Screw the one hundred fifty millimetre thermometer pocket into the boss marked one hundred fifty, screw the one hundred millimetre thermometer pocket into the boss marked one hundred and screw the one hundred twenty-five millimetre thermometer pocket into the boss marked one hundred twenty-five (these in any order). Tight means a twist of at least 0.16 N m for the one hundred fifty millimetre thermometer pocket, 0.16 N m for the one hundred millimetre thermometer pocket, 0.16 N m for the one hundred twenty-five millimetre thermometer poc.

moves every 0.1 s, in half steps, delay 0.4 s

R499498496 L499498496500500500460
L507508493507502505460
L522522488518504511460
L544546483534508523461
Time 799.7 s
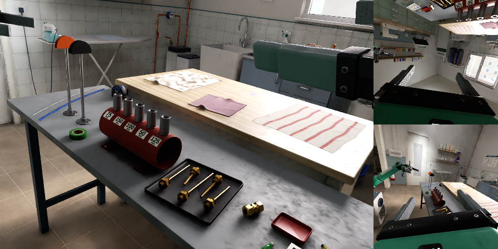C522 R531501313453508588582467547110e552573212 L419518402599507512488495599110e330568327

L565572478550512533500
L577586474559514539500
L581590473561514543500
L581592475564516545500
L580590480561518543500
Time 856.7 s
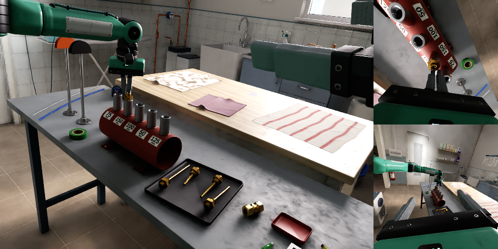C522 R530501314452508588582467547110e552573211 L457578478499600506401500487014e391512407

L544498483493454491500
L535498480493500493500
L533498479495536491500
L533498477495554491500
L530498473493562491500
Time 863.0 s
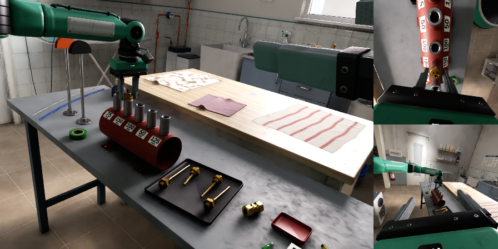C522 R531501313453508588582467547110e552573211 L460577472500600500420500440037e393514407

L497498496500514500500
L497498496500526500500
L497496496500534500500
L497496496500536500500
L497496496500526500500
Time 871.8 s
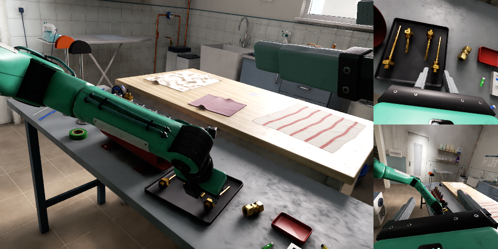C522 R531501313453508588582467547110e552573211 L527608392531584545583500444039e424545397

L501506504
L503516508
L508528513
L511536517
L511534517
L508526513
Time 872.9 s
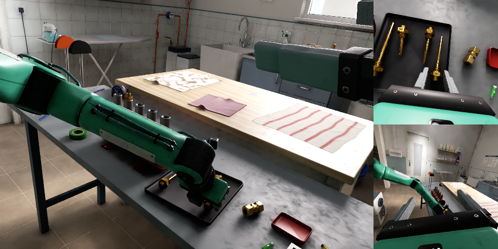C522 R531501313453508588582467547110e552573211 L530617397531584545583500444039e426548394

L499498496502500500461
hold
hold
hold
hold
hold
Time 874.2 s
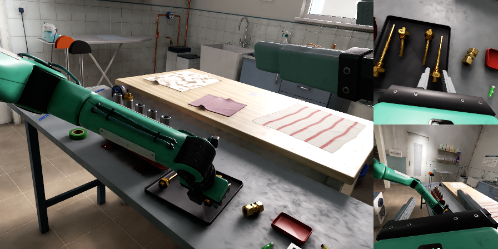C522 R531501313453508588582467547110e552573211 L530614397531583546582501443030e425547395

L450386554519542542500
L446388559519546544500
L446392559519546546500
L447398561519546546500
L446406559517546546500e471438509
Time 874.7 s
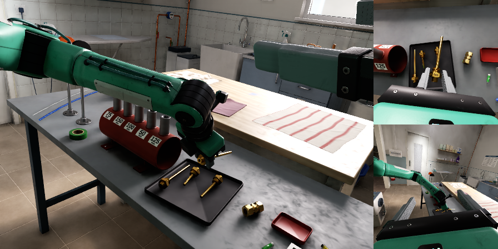C522 R531501313452507588582467547110e552573211 L522585404524584548565523427030e420529403

L444416559516546548500e469438507
L444426559516546548500
L444436559516546548500
L444442559514546550500
L442454560512546553500
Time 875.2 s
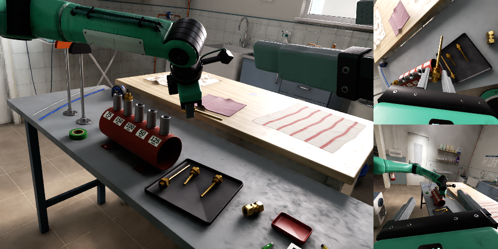C522 R531501313452508588582467547110e552573212 L509559420512582555515554417030e410511407

L444462559510546553500
L442472560511544555500e473476498
L442480558511544555500e469476497
L440488560511544557500
L440496560509544557500
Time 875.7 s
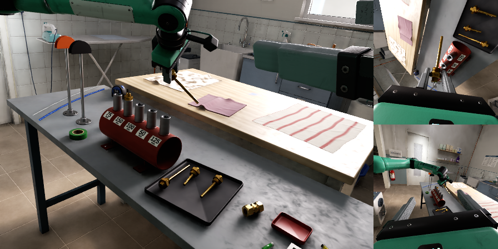C522 R531501313452508588582467547110e552573212 L495544436501577563456557431030e401500408

L446502555509540555500
L451508548508536549500
L463514536506528538500
L475516524504520526500
L487514510502510514500
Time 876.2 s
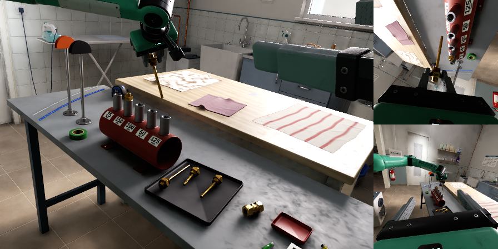C522 R531501313453508588582467547110e552573211 L480540453491569572411527463030e392496407

L496508501
hold
hold
hold
L499496496
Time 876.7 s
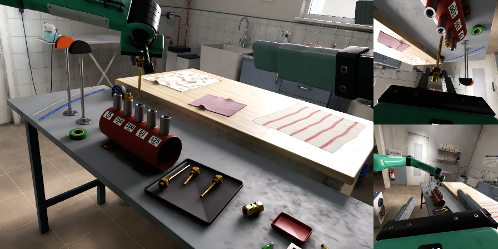C522 R531501313453508588582467547110e552573211 L471544462488562578401500485030e386497406

hold
L501496494
hold
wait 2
L500502498
L500508498502502498500
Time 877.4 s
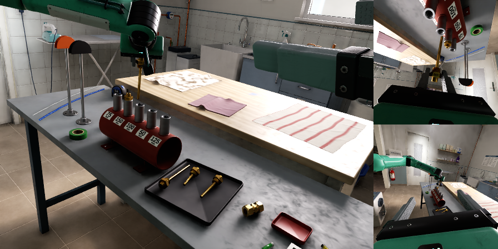C522 R531501313453508588582467547110e552573211 L472545462488562578401500485030e386497406

L502520498503502495500
L500532498503500495500
L500550498
L500564498e517516503
L500564498e517516503
L500552498e519514503
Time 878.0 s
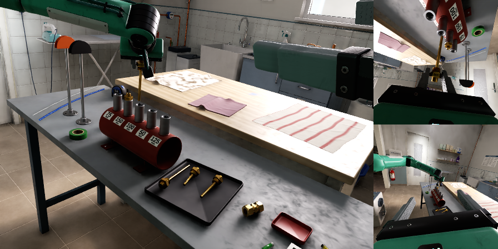C522 R531501313453508588582467547110e552573211 L472547462490561578401502486030e386498406

L499532496
L499510496
L499500496
hold
hold
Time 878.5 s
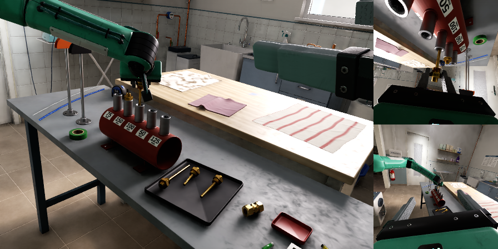C522 R531501313453508588582467547110e552573211 L472563463490561578401503485030e389502407

L499496496
L499498496
L499508496
L498520498
L498536498
L500542498
L500536498
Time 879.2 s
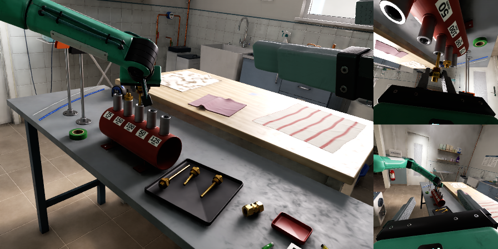C522 R531501313453508588582467547110e552573211 L472565463490561578401503486030e389502407

L500520498
L499510496
L499504494
hold
hold
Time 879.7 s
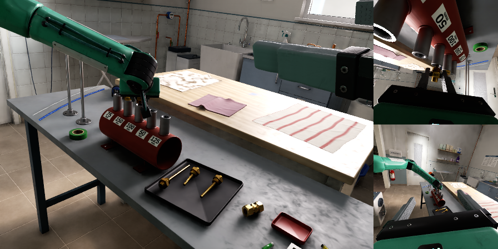C522 R531501313453508588582467547110e552573211 L472574463490561578401503485030e391506407

L500502498498538500500
L500502500498570500510
L498500498500556500500
R498498500 L496496499498518500500
L502494500488484504500e528490508
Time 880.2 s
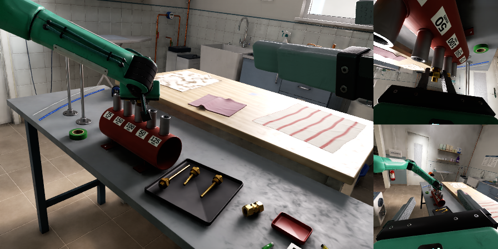C522 R531501313452508588582467547110e552573211 L472575463492561579401502488030e392506407

R503500495 L500494500479460507500
L498496498472446504500
L495498497467436497500
L495496495466428491500e577494510
R498498498 L497496492468424489500
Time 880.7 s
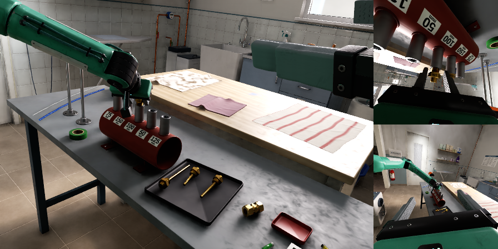C522 R531501313453508588582467547110e552573212 L472576464509565575401502510040e380505405

L498496490469420485500
L498498490473414480500
L499498492478406475500
L499496492484402472500e540512500
L499498492490400473500e528510500
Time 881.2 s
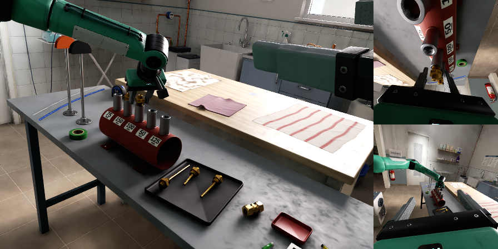C522 R531501313453508588582467547110e552573212 L471576464474585546413501450040e398504408

L499496494494396473500e510512498
L501498494500392474500
L501496496505390477500
L502496498507390483500e477506497
L502498498510390486500
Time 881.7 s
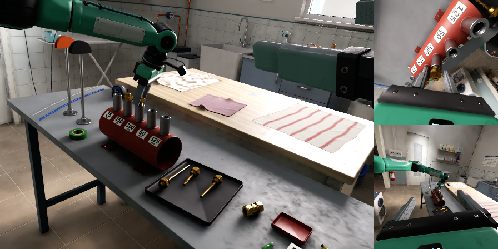C522 R531501313453508588582467547110e552573211 L471576462474596505483501401040e408507408

L502496498511388490500
L499498496509388493500e480500501
L500498498510390496500
R499498496 L500498498508394499500
L500498498506396501500
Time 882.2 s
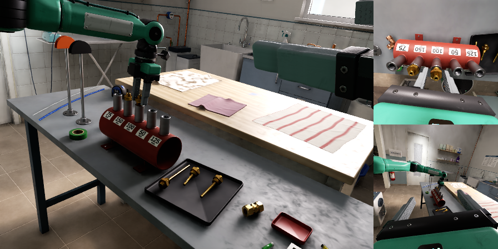C522 R531501313452508588582467547110e552573212 L471576462494600494574500433040e403509408

L500498498504398501500e498498498
L499496496504404499500
L499496496502410500500
L499496496502414502500
L500498498500418502500
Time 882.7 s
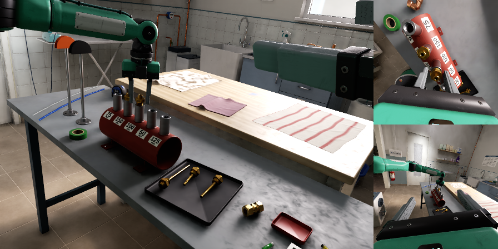C522 R531501313452508588582467547110e551573211 L472576462500600498597500525040e397509407

L500498498500426500500e508496501
L499498496500434500500
L499496496502442500500
L499496496502450500500
L500496498500470500500
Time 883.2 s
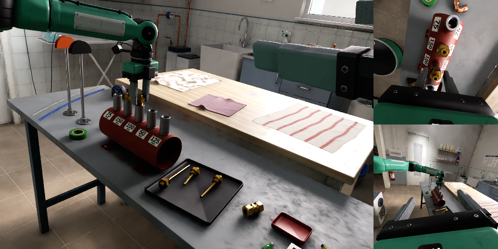C522 R531501313453508588582467547110e552573211 L472576462500600500551500586040e396509407

L500498498500488500500
hold
hold
L499496496500536500460
L501496494500574500500
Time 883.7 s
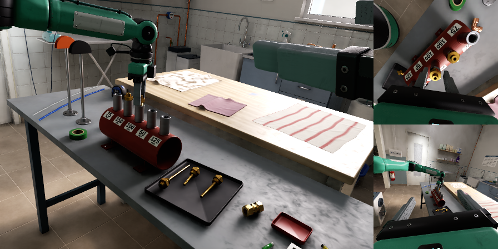C522 R531501313453508588582467547110e552573211 L472576462500600500511500599040e396509407

L501498496500602500500e512498502
L501498496500616500500
L501498496500622500500
L501496496500622500500
L501496496500624500500e508498501
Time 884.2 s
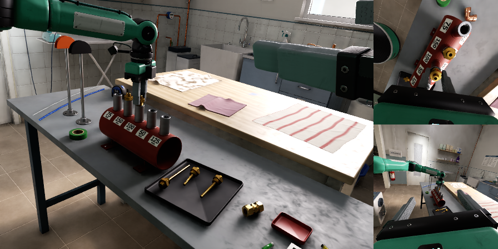C522 R531501313453508588582467547110e552573211 L472576462500600500543500590029e396509407

L499496494498624500500
L499496494498624500500
L499496494498624500500e510502500
L499496494500622500500
L499496496500622500500
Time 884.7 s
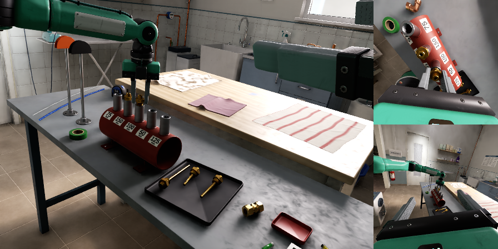C522 R531501313453508588582467547110e552573211 L472576462500600500600500502029e396509407

L497496496498622500500e506500499
L497496496498624500500
L497496496498624500500
L497496496500624500500e510498502
L498496498500622500500
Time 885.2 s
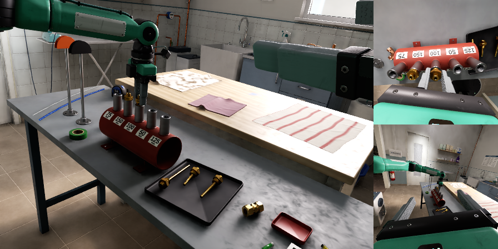C522 R531501313453508588582467547110e551572211 L472576462500600500545500411028e397509407

L498496498500620500500
L498496498500610500500
L500494498500588500511e508498501
L500494498500520500500
L499496496500452500500
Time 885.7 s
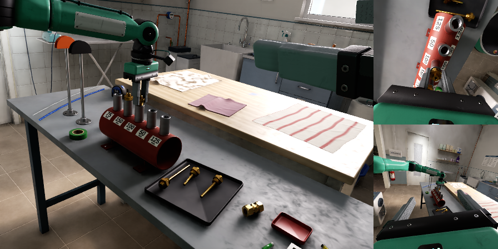C522 R531501313452508588582467547110e552572211 L472576462500600500440500420028e397509407

L499498496500406500500
L499498496500386500500e510498502
L499496496500378502500
L499496496502378502500
L499498496502378500500
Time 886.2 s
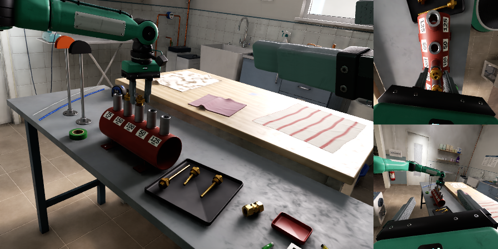C522 R531501313452508588582467547110e552573211 L472576462500600500424500435039e397509407

L500498498500376500500e506500499
L500496498500376500500
L500496498500376500500
L499498496500378500500e510500502
L499498496500378502500
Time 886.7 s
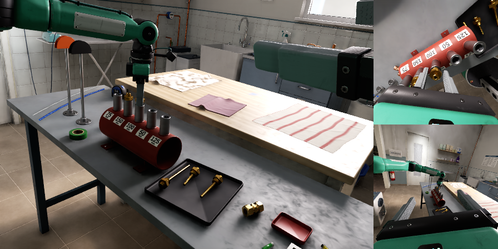C522 R531501313453508588582467547110e552573211 L472576462500600500524500403039e396509407

L499496496502378502500
L499496496502376500500
L499496496502376500500e506500501
L500496498500378500500
L500496498500378500500
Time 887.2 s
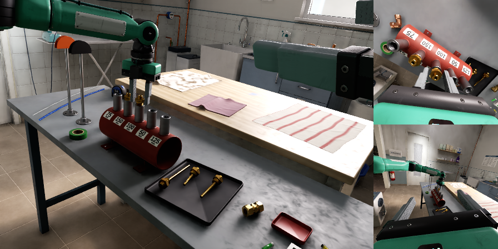C522 R531501313453508588582467547110e552573211 L472576462499600500598500479039e397509408

L499498496502378500500e509498503
L499498496502390500500
L499496496502408500500
L499498496500444500500
hold
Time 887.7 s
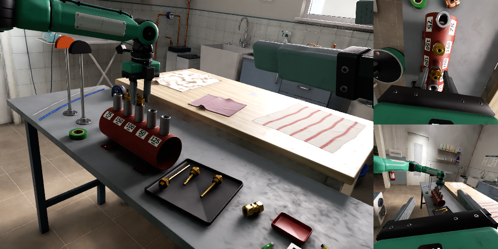C522 R531501313453508588582467547110e552573211 L472576462500600499562501579039e397509407

L500496498
L500496498500500500500
hold
L499498496500506500461
L499498496502534500500
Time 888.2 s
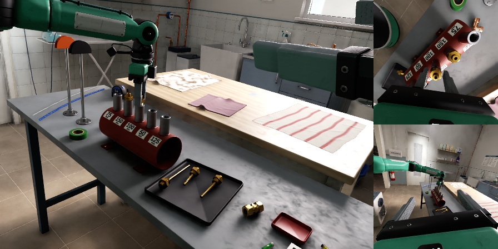C522 R531501313453508588582467547110e552573211 L472576462500600500512500599039e397509407

L499498496502568500500
L500498498500598500500e506498499
L500498498500614500500
L500498498500620500500
L500498498500622500500e510500502
L500498498500624500500
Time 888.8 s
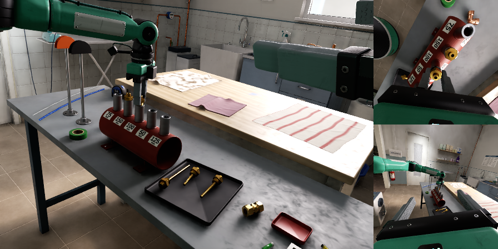C522 R531501313453508588582467547110e552573211 L472576462500600500535500594028e396509407

L500498498498624500500
L500498498498622500500e510500500
L500498498500622500500
L500498498500624500500
L500496498500624500500e510500502
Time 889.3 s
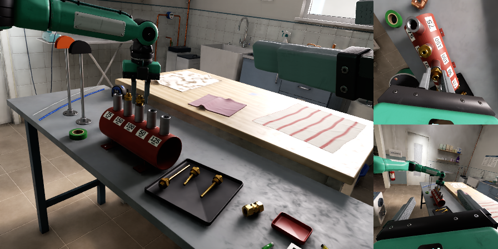C522 R531501313453508588582467547110e552573211 L472576462500600500599500513027e396509407

L500496498500624500500
L500496498500624500500
L500496498498624500500e510500500
L500496498498624500500
L500496498500624500500
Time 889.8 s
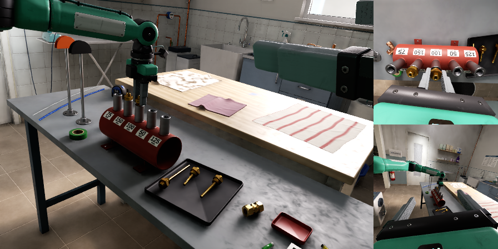C522 R531501313453508588582467547110e552573212 L472576462500600500555500417027e397509407

L500496498500620500500e508502501
L500496498500610500500
L500496498500588500513
L500496498500522500500
L500496498500452500500e508496501
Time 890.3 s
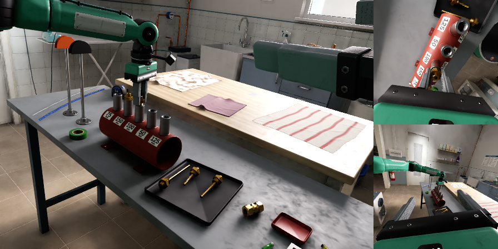C522 R531501313453508588582467547110e552573212 L472576462500600500449500414027e397509407

L499496496500404500500
L499496496500384500500
L499496496500378500500e508500501
L499498496500378500500
L499496496500378500500
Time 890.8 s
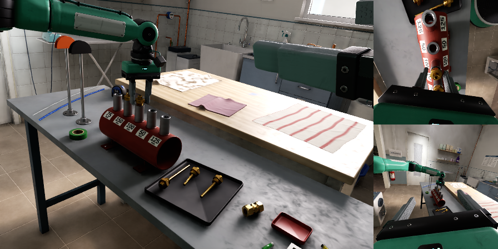C522 R531501313453508588582467547110e552573211 L472576462500600500419500442040e397509407

L499498496500376500500e508502501
L500498498500376502500
L500496498502378502500
L499498496502378500500e509500503
L497496496502376500500
